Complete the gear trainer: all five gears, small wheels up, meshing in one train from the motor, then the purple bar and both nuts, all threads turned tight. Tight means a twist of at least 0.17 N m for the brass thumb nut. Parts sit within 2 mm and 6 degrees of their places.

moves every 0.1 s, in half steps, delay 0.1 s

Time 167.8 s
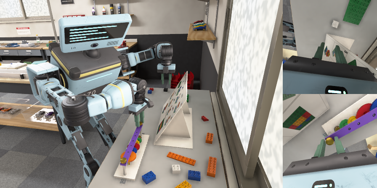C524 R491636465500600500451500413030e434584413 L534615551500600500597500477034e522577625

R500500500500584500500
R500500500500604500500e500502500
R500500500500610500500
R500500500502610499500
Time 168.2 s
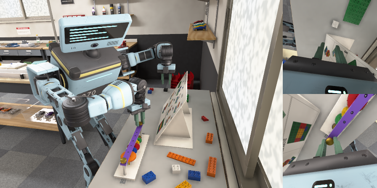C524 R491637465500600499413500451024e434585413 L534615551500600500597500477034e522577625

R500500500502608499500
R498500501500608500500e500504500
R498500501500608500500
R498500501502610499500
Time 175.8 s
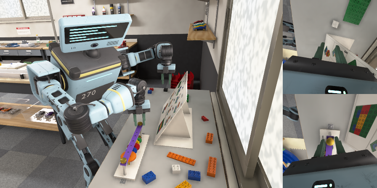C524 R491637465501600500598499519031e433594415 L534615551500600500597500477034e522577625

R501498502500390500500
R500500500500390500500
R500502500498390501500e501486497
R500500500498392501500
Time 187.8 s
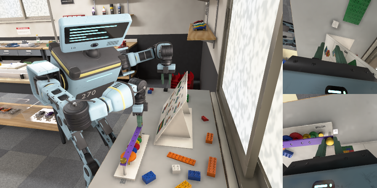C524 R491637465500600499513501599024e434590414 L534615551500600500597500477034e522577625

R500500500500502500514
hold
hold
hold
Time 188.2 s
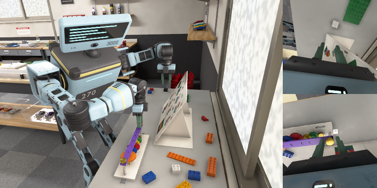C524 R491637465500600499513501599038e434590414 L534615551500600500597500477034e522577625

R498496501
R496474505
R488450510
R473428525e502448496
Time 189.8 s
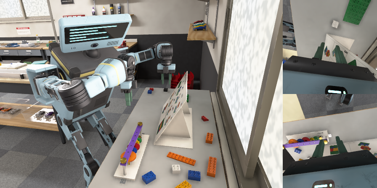C524 R478611477500600499514501599038e434569415 L534615551500600500597500477034e522577625

hold
hold
hold
hold
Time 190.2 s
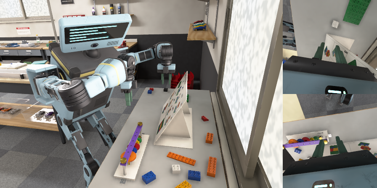C524 R478611477500600499514501599038e434569415 L534615551500600500597500477034e522577625

done
